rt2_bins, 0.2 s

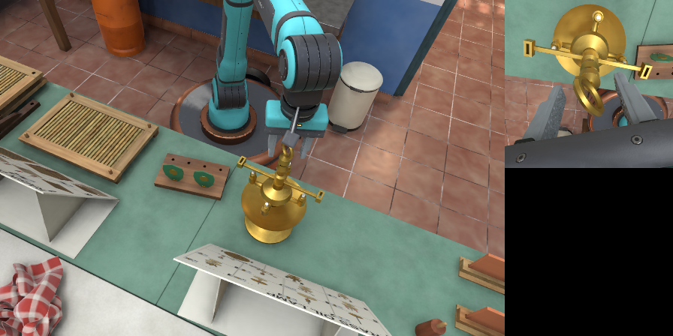R 633 351 326, 0 0 -100, 32 -95 0, 56. Camera 1095 395 890, -56 -14 -81, -34 94 8

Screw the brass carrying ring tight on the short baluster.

0 128 128 128 129 129 121 219
